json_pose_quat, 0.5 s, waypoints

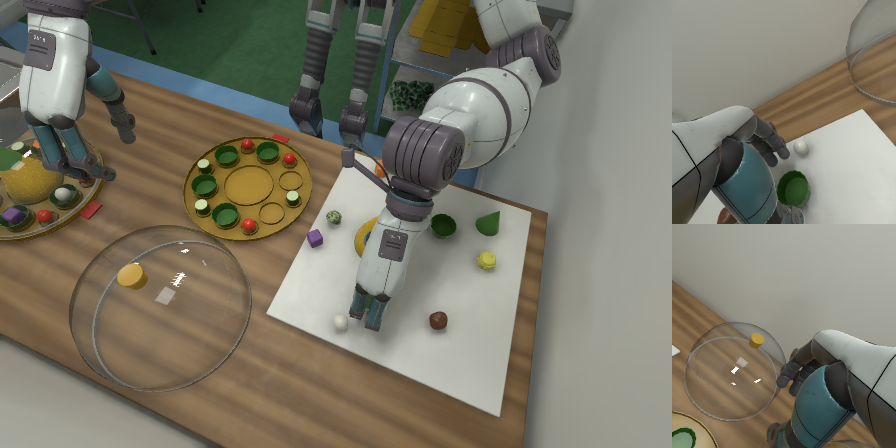R 840 -54 236, 0 0 -100, 100 9 0, 48, tips 21 24 153, 34 92 155, 9 92 154. L 837 361 62, -1 -1 -100, -99 -12 1, 66, tips 21 -15 153, 33 -101 155, 9 -102 154. Base. Camera 1049 360 624, -47 -15 -87, -35 94 3
{"right": {"position": [0.840, -0.054, 0.236], "rotation": [0.001, 0.675, 0.737, 0.001], "gripper": 0.048, "thumb": [0.021, 0.024, 0.153], "index": [0.034, 0.092, 0.155], "middle": [0.009, 0.092, 0.154]}, "left": {"position": [0.837, 0.361, 0.062], "rotation": [0.006, 0.750, -0.662, 0.000], "gripper": 0.066, "thumb": [0.021, -0.015, 0.153], "index": [0.033, -0.101, 0.155], "middle": [0.009, -0.102, 0.154]}, "base": [0.000, 0.000, 0.000]}

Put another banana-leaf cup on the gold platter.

{"right": {"position": [0.839, -0.054, 0.237], "thumb": [0.022, 0.024, 0.153], "index": [0.034, 0.092, 0.154], "middle": [0.009, 0.092, 0.155]}, "left": {"position": [0.837, 0.364, 0.052], "rotation": [0.000, 0.751, -0.660, 0.002], "gripper": 0.067, "index": [0.033, -0.102, 0.155], "middle": [0.009, -0.101, 0.154]}}
